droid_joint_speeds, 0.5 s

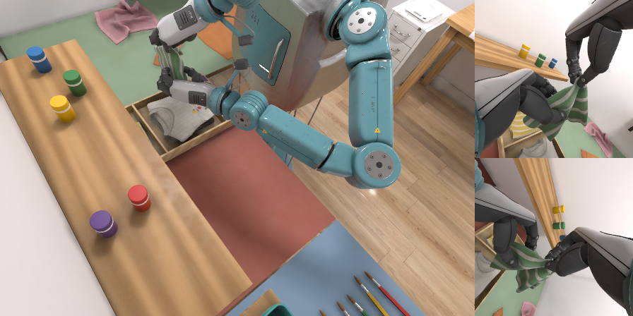R joints 119 -11 -94 87 76 -116 77, 426 21 417, 0 -58 -82, 100 -1 1, 0, tips 15 38 124, 22 51 126, 4 52 124. L joints 50 56 -60 126 60 -17 83, 422 38 351, -14 -95 -27, -99 16 -5, 30, tips 15 -22 124, 21 -66 125, 4 -68 125. Torso joints 351. Base. Camera 639 549 866, -36 -38 -85, -84 53 11

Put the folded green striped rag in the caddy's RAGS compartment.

[0.00, 0.00, 0.00, 0.00, 0.00, 0.00, 0.00, 1.00, 0.000, 0.000, 0.000, 0.000, 0.000, 0.000, 0.000, 0.000, 0.000, 0.00, 0.00, 0.00, 0.00, 0.00, 0.00, 0.00, 0.86, 0.000, -0.014, 0.000, 0.000, 0.012, 0.000, 0.000, 0.015, 0.000, 0.000, 0.000, 0.000, 0.000]
